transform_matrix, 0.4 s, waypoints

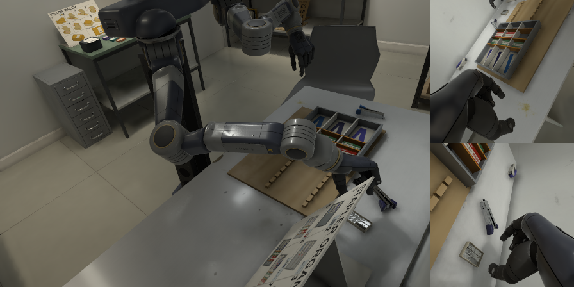R 662 -319 830, 43 -22 -88, 48 88 2, 29, tips 15 16 125, 15 77 125, 6 43 74, -10 40 66, -21 39 59. L 359 200 882, 0 0 -100, -70 71 0, 24, tips 15 -20 124, 15 -75 126, 6 -43 75, -10 -40 66, -21 -39 60. Base. Camera 662 -844 1397, -47 64 -61, 86 48 -16
right matrix: -0.765 0.479 0.430 0.662 0.427 0.877 -0.219 -0.319 -0.482 0.016 -0.876 0.830; gripper: 0.029; thumb: 0.015 0.016 0.125; index: 0.015 0.077 0.125; middle: 0.006 0.043 0.074; ring: -0.010 0.040 0.066; little: -0.021 0.039 0.059
left matrix: -0.710 -0.705 0.000 0.359 -0.705 0.710 0.001 0.200 -0.001 0.001 -1.000 0.882; gripper: 0.024; thumb: 0.015 -0.020 0.124; index: 0.015 -0.075 0.126; middle: 0.006 -0.043 0.075; ring: -0.010 -0.040 0.066; little: -0.021 -0.039 0.060
base: 0.000 0.000 0.000

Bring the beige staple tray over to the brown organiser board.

right matrix: -0.780 0.435 0.449 0.666 0.377 0.900 -0.219 -0.333 -0.499 -0.002 -0.867 0.795; index: 0.015 0.078 0.125; middle: 0.006 0.044 0.075; ring: -0.010 0.040 0.067
left matrix: -0.710 -0.705 -0.001 0.359 -0.705 0.710 0.001 0.201 0.000 0.001 -1.000 0.882; index: 0.015 -0.075 0.125; middle: 0.006 -0.043 0.074; ring: -0.010 -0.040 0.067
